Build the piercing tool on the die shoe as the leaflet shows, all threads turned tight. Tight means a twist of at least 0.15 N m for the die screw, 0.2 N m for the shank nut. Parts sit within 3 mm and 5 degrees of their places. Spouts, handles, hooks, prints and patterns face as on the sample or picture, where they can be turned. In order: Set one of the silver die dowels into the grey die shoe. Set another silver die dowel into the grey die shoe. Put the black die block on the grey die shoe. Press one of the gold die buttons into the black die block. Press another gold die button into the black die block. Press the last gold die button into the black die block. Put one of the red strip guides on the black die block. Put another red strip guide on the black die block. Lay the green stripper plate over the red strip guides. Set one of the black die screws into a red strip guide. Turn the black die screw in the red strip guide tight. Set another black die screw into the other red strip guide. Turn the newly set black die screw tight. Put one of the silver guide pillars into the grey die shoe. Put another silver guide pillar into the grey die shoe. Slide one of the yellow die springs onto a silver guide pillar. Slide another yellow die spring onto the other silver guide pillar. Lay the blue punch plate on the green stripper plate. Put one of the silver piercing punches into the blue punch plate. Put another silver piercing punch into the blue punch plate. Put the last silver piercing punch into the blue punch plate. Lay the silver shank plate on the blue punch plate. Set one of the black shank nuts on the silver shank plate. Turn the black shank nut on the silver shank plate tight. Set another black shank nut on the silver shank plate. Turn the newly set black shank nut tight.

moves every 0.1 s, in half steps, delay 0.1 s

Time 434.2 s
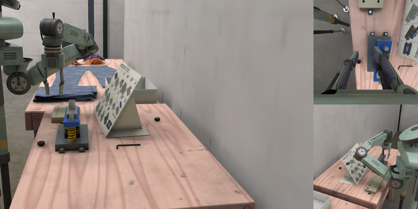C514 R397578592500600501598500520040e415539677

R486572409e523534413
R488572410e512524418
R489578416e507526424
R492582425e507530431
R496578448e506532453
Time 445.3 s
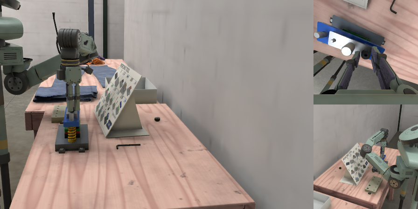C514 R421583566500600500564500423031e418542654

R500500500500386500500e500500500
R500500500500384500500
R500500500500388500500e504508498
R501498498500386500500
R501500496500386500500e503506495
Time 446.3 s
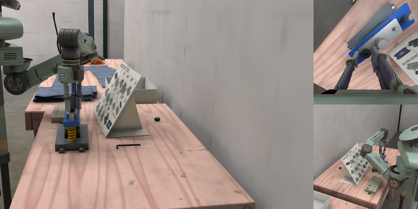C514 R422583566500600500550500587031e418543654

R496500502500388500500e498496503
R497500500500386500500e500500500
R497498498500386500500e501500498
R498500499500386500500e503506495
R500500500500388500491
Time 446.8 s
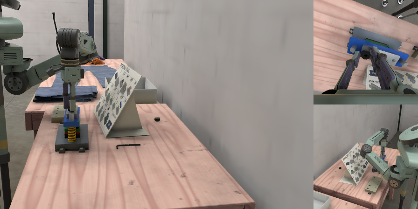C514 R421583566500600500444500583031e418542654

R502500501500402500500
R502498501500424500500
R502500501500468500500
R500500503500510500500
R500500503500558500495e507514497
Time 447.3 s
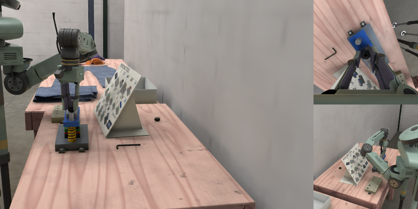C514 R421583566500600500407500537025e417540654

R500500500500590500500
R500500500500608500500
R500500500500612500500e513530492
R502500501500608500500
R502500501500608500500
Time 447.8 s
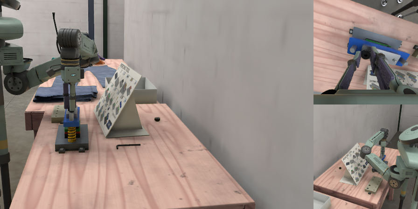C514 R421583566500600500464500593025e420547653

R502500501500610500500e510526493
R500500500500610500500e505514496
R500500500500608500500e499496502
R500500500500608500500e500500500
R500500500498610499500e502506497
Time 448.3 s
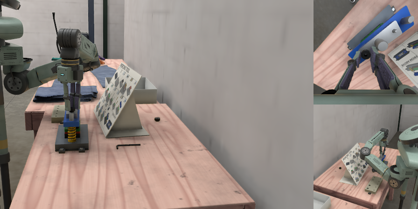C514 R421583566500600500556500583025e422551652

R501500498498612499500e499498502
R501500498500608500500e499498502
R501500498500608500500e499496502
R500500500500610500500e499496502
R500500500500608500500
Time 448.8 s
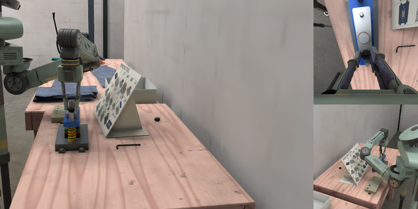C514 R421583566500600500600500500025e422551652

R498500499500610500500e500502500
R498500499499608502500e498492503
R498500499499610502500
R498500499500612500500e499496502
R498500499500610500500e499496502
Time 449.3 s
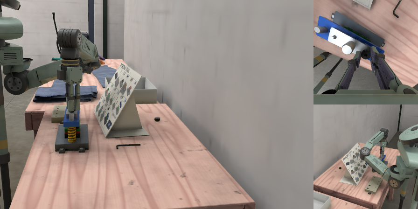C514 R421583566500600500556500417025e422552652

R498500499500610500500
R498500499500610500500e500500500
R498500499500610500500e498494503
R497500500500610500500e499498502
R499500502502610501500e499498502
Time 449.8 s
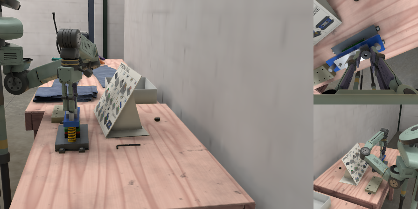C514 R421583566501600500472500404025e422551652

R499500502502610501500e501502498
R499500502502608501500
R499500502500594500500e506518492
R499500502500578500500
R499500502500544500500
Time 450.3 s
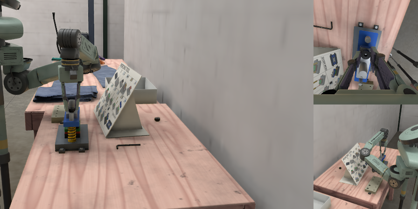C514 R421584566500600500406500466025e423554651

hold
R499500502502502501500
hold
hold
R499500502500496500510
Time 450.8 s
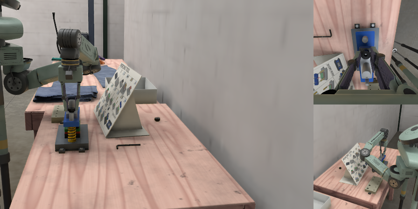C514 R421584566500600500401500485025e423555650

R499500502500488500506
R499500502500466500500
R502500501500442500500e495484507
R502500501500416500500
R500500500500396500500e491472509
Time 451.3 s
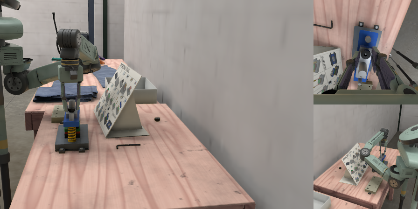C514 R421584566500600500410500457031e423554651

R498500499500386500500
R500500500500384500500e489468509
R500500500499388502500
R500498500499386502500e487468511
R500498500500384500500
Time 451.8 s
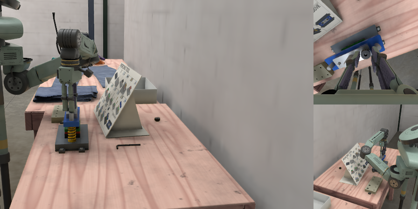C514 R421584566500600500488500401031e420547653

R500498500500388500500e493486503
R500500500500386500500
R500502500500388500500e500500500
R500500500500384500500
R500500500500388500500e499496502
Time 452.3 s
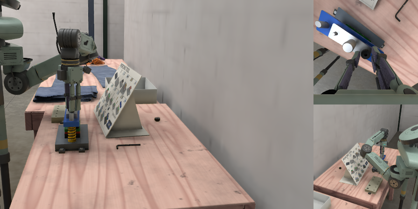C514 R421583566500600500571500430031e418542654

R500500500500388500500e501504498
R498500499500388500500
R501500498500384500500e502506497
R502498497500386500500
R502500497500388500500e502506497
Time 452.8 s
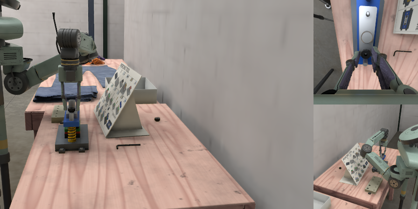C514 R421583566500600500597500524031e418542654

R504500498500386500500
R502500501500386500500e500502500
R500500503500386500500e500500503
R498500503500386500500e503506502
R497500500500388500500e502502501
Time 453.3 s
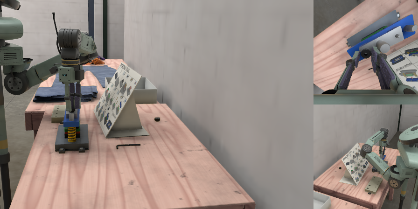C514 R421583566500600500523500597031e418543654

R496500499500384500500
R497500498500386500500e500500500
R498498499500384500500
R500500500500388500491
R502500501500402500500
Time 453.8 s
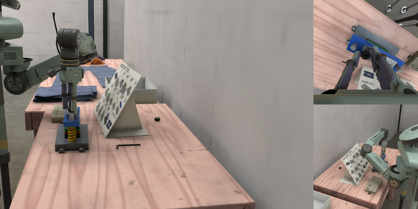C514 R421583566500600500429500571031e418542654

R502498501500422500500
R500500503500468500500e506512502
R502500501500512500500
R500500500500558500495
R500500500500592500500
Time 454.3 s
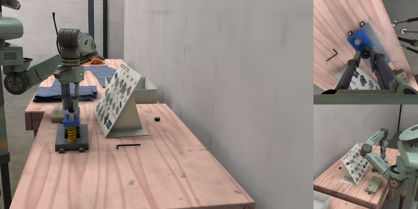C514 R421583566500600500408500539025e418542654

R500500500500608500500e513530492
R500500500500610500500e507516497
R500500500500608500500
R500500500500610500500e509522491
R500500500500610500500
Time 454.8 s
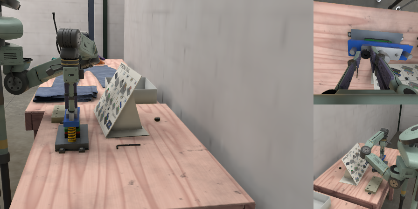C514 R421583566500600500482500598025e421548653

R500500500500610500500e507522493
R500500500500610500500e503510495
R500500500500608500500e501502498
R500500500500610500500e498492503
R500500500500612500500e500500500
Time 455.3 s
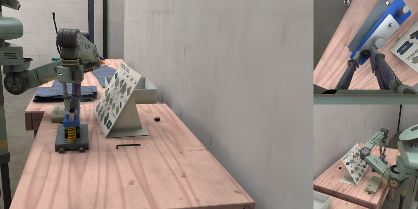C514 R421583566500600500564500577025e422552651

R500500500500608500500e498496499
R500500500500608500500e497494500
R500500500500608500500
R500500500500610500500e501502498
R500500500500608500500e499494502
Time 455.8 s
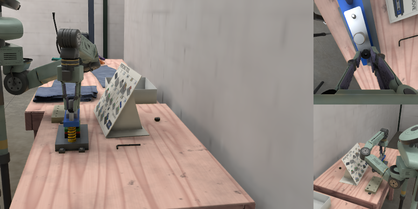C514 R421583566500600500598500480025e422552652

R500500500500610500500e501502498
R500500500500610500500e499496502
R500500500500610500500e499496502
R500500500500610500500
R500500500500610500500e500500500
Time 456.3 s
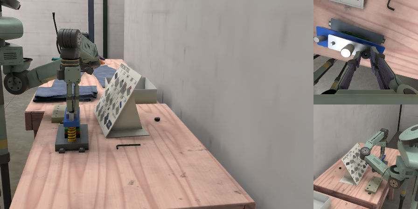C514 R421583566500600500539500408025e422551652

R500500500500608500500e498494503
R500500500500608500500e499498502
R500500500500610500500e499496502
R500500500500608500500e500500500
R500500500500608500500
